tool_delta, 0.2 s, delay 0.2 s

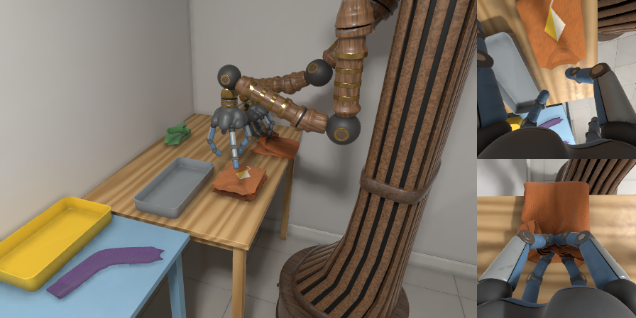R 157 718 1596, 47 86 -17, -81 35 -46, 8, tips 0 -15 176, 12 -4 175, -2 13 175, -12 1 174. L -24 587 1169, 0 100 0, 98 0 19, 54, tips 0 37 179, 146 0 157, 0 -37 178, -142 0 161. Base. Camera 1580, 1 47 88, 100 -2 0

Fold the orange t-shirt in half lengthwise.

R493508502503503500492t500507496i490504494m502491495r509499495 L500500500500500500501t500500500i500500500m500500500r496500496 B500500500
